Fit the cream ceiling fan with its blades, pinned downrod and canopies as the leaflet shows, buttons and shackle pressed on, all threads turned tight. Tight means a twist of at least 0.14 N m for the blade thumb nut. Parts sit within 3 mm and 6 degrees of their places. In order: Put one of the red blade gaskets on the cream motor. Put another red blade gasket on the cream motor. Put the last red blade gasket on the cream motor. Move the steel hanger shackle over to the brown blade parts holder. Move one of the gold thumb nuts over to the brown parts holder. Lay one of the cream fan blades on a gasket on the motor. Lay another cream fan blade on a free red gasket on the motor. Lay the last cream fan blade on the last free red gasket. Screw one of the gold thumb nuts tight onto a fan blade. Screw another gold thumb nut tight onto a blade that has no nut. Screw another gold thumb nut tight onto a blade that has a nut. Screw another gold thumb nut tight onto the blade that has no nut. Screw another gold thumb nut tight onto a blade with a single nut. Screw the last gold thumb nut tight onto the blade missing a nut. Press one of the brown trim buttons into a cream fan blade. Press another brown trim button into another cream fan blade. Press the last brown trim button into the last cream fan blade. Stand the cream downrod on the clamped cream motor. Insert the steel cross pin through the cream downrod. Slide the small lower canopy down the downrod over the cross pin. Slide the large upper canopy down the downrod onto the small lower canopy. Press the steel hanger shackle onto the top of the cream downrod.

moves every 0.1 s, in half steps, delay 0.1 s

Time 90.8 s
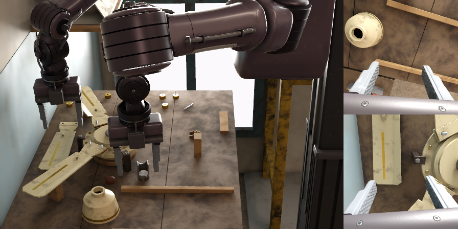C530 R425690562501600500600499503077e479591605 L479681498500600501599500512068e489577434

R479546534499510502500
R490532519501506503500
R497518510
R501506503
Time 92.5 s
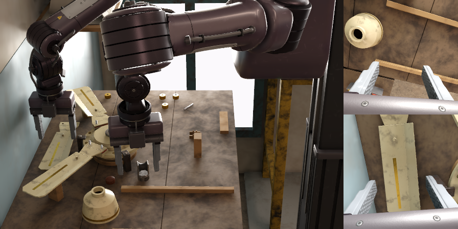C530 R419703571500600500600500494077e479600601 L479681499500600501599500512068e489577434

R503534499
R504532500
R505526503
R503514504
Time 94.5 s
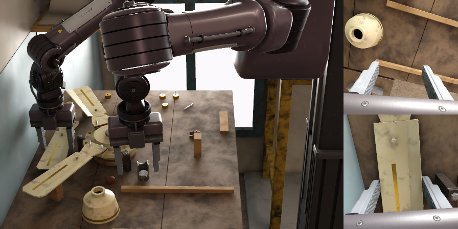C530 R419709566500600500600500495065e480606594 L479681499500600501599500512068e489577434

R507436483
R507430492
R509428500
R513430500498496499500
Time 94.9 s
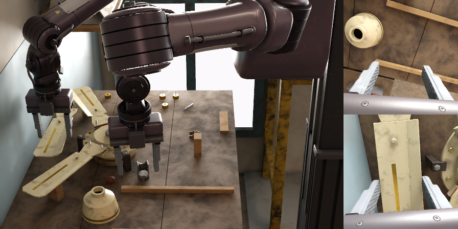C530 R420695563500600500600500495065e479598598 L479681499500600501599500512068e489577434

R522436496498490499500
R538446493500480500500
R550456491501468498500e505462525
R559470489501460498500e505456521
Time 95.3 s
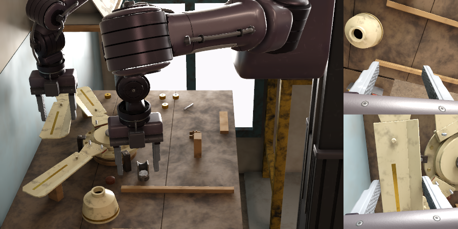C530 R425682561500600500600500506065e479589606 L479681499500600501599500512068e489577434

R567480486500454500500e507460524
R570488488500452500500e507470520
R567492489500450500500e507480517
R563494489499450497500
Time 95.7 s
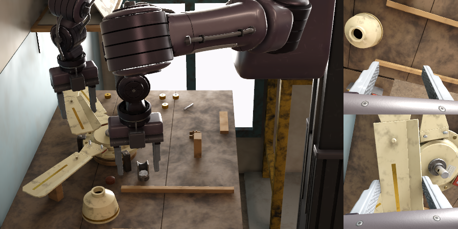C530 R440678558500600500591500541065e481580612 L479681499500600501599500512068e489577434

R558494490498450499500
R555498491500450500500
R552500492500450500500
R552502492500450500500
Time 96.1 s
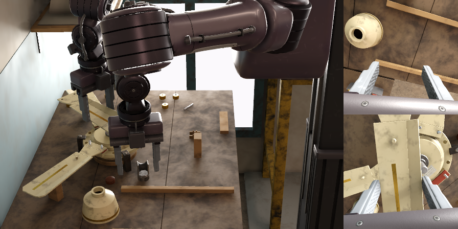C530 R452678556500600500568500573065e482577616 L479681499500600501599500512068e489577434

R552502492500452500500
R552502492501452498500
R553504495500450500500
R555504496498452499500
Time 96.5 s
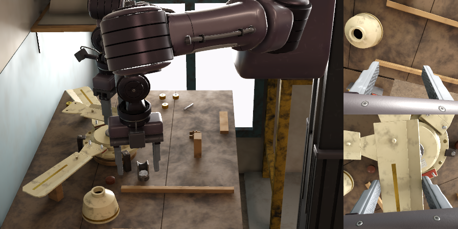C530 R463679554500600501536499593065e483575616 L479681499500600501599500512068e489577434

R555504496498458499500
R544502499500470500500
R530502500500480500500
R516500500500490500500
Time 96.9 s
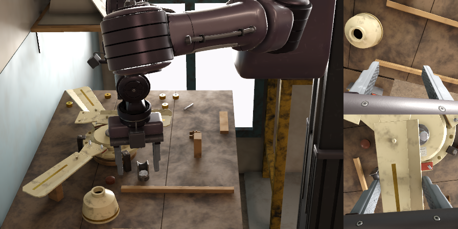C530 R473679553500600500510500600065e483574617 L479681499500600501599500512068e489577434

hold
hold
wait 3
R500500500
hold
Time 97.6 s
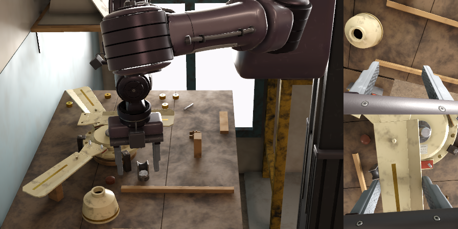C530 R474680553501600500505500600065e483574617 L479681499500600501599500512068e489577434

hold
hold
R513498505
R527498508
R545498513
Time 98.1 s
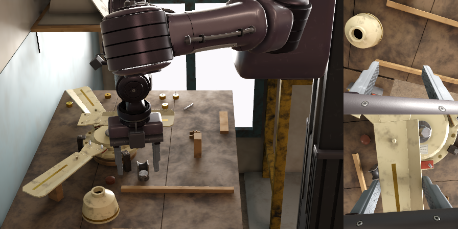C530 R475680553501600500505500600065e483574617 L479681499500600501599500512068e489577434

R558498518
R571498520
R575500520
R575502520
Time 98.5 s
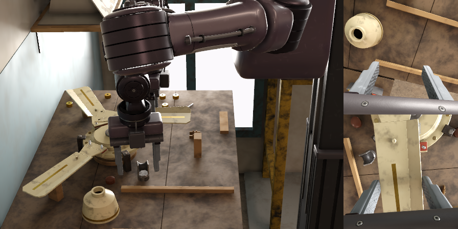C530 R487680556500600500505500600065e484575621 L479681499500600501599500512068e489577434

R574508522e502506508
R566518520
R556530514
R538540509
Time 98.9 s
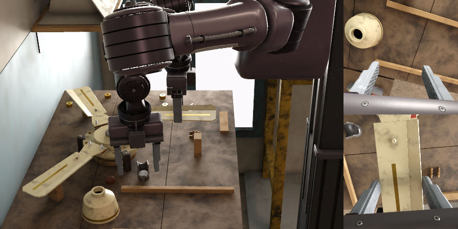C530 R503682561500600500505500600065e485577622 L479681499500600501599500512068e489577434

R521544507
R510536503
R504524502
R502512501
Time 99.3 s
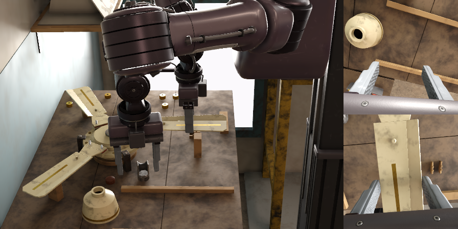C530 R508691562501600500505500600065e483585621 L479681499500600501599500512068e489577434

hold
hold
hold
R502500501
R502502501499498502500
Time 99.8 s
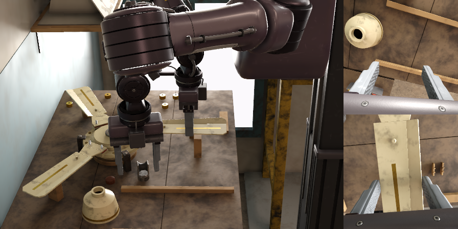C530 R508693562501600500505500600065e483586620 L479681499500600501599500512068e489577434

R502502501
R503504499
R503508499
R502510501
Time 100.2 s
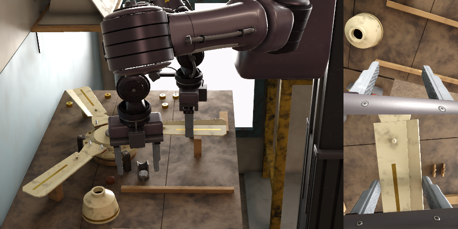C530 R508694562500600500504500600065e483587620 L479681499500600501599500512068e489577434

R501508503
R502508501
R502510501
R502510501
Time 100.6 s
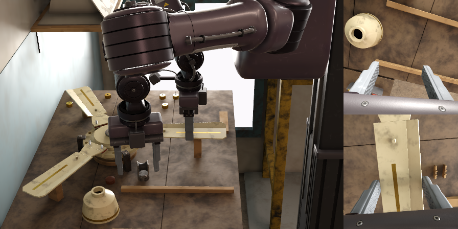C530 R508696562500600500504500600065e483588620 L479681499500600501599500512068e489577434

R502508501
R503508499
hold
R502500501
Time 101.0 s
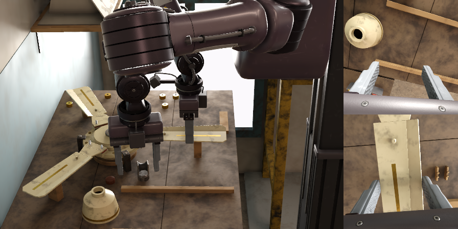C530 R508699562500600500504500600065e483590620 L479681499500600501599500512068e489577434

hold
hold
R502500501500500500510
hold
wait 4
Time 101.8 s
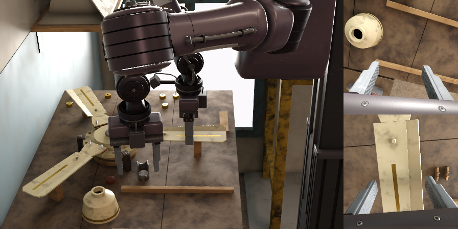C530 R508699562500600500504500600075e483590620 L479681499500600501599500512068e489577434

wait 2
R502490501
R502478505
R499470518500496500500e506470519
R498468533500490500460e518468539
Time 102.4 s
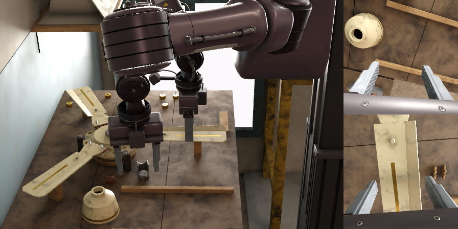C530 R508696563500600500504500600075e483589621 L479681499500600501599500512068e489577434

R495476559500482500460e543492585
R492488582500476500460e575518622
R490498599500470500500e606530637
R489504608500468500462e629528627
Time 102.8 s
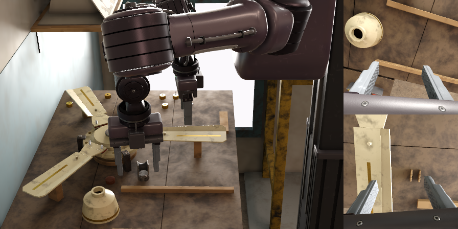C530 R506691577500600500489500599065e493586638 L479681499500600501599500512068e489577434

R489508612500466500500e642518607
R489508608500466500500e641512583
R488508607501466503500e636506555
R489512608502466501500e621506536 L502500496
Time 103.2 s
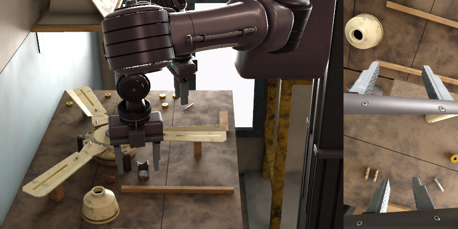C530 R503693599501600499467501594035e523591662 L479681499500600500599500512068e489577434

R491512609502468501500e602498521
R491512609500470500500
R491514600500474500500
R495516588502478501500
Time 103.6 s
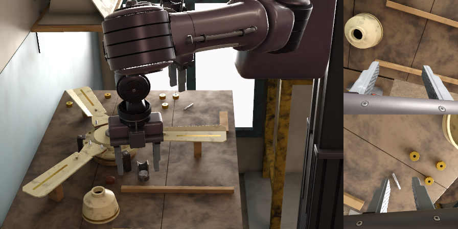C530 R500696626500600499443501582034e548591668 L479681499500600500599500512068e489577434

R496518566502482501500
R498520546500488500500
R498518524502494501500
R501514507502496501500
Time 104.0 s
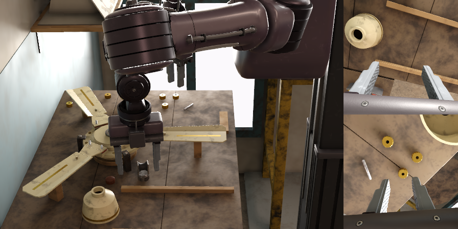C530 R500701640500600499434500575034e556591668 L479681499500600500599500512068e489577434

R502506501
R503500499500500500500
hold
hold
hold
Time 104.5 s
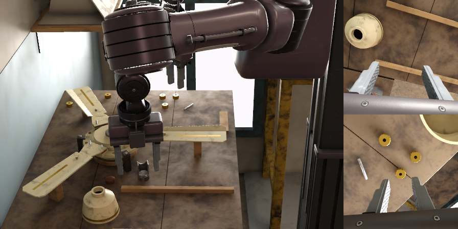C530 R499702641500600500433500575034e555591668 L479681499500600500599500512068e489577434

hold
R501498494
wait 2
R501498498
hold
R501500498
R501512498
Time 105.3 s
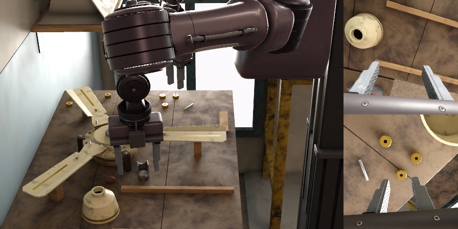C530 R499702640500600500433500575034e554591668 L479681499500600500599500512068e489577434

R502524501
R502530501
R501530498
R501528498
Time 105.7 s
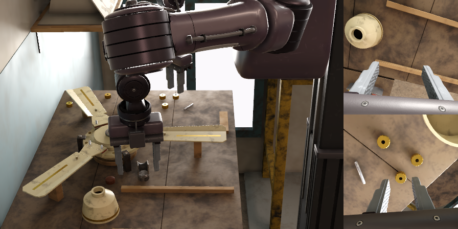C530 R499707640500600500433500575034e551592668 L479681499500600500599500512068e489577434

R503524499
R503514499
hold
hold
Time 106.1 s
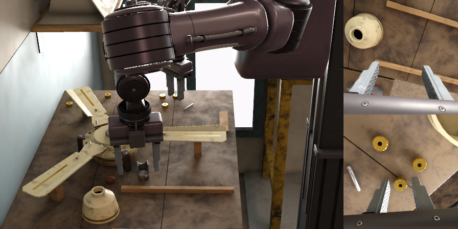C530 R499713640500600500433500575034e548593668 L479681499500600500599500512068e489577434

R501498498500500500476
R501498498
hold
hold
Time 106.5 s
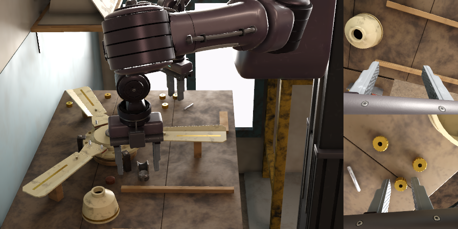C530 R499713640500600500433500575032e547593668 L479681499500600500599500512068e489577434

hold
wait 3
R500488496
R500474491500498500500
R496458478500490500500
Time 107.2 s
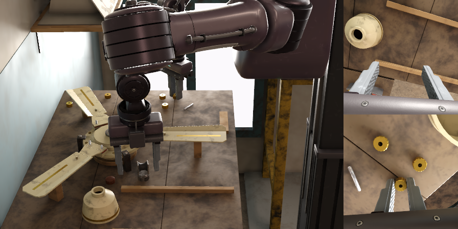C530 R499712640500600500433500575018e548593668 L479681499500600500599500512068e489577434

R492446459502482501500
R486438438502472501500
R482436420500464500500
R476440405501452498500
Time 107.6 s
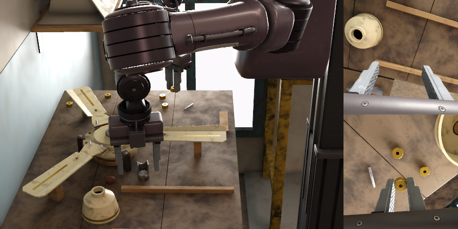C530 R497701632499600500424499565018e549592668 L479681499500600500599500512068e489577434

R474450397501442498500
R470462391498434499500
R468474387498428499500
R466484386500424500500
